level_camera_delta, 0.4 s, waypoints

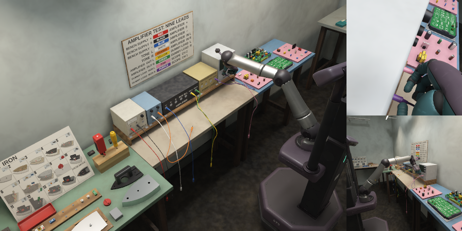R 288 1194 1790, -29 94 16, 76 12 63, 9, tips 17 30 106, 18 64 108, 7 43 74, -10 40 65, -22 39 58. Base. Camera 2113, -4 65 76, 100 6 0

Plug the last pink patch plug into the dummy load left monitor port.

R538461453457492527501t500500500i500500500m500500500r500500500l500500502 B500500500
